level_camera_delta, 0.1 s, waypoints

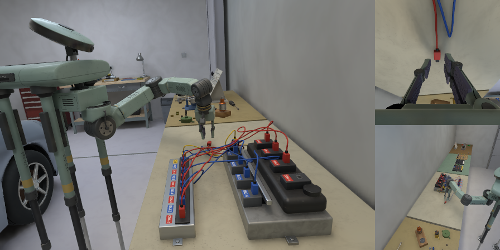R 68 382 1106, 8 94 33, -97 0 25, 31. Base. Camera 447, -2 29 96, 100 8 0

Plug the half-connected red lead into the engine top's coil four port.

R501535500499499500500 B500500500
